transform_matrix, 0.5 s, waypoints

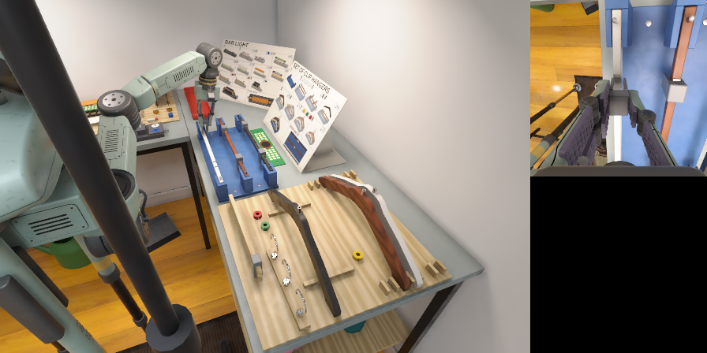R 526 524 129, -21 1 -98, 98 -4 -21, 21. Base. Camera 376 -520 681, 27 73 -63, 93 -37 -3
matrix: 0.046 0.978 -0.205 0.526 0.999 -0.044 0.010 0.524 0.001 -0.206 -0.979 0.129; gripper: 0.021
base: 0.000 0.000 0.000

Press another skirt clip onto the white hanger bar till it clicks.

matrix: 0.046 0.978 -0.205 0.520 0.999 -0.045 0.010 0.524 0.001 -0.206 -0.979 0.125; gripper: 0.000
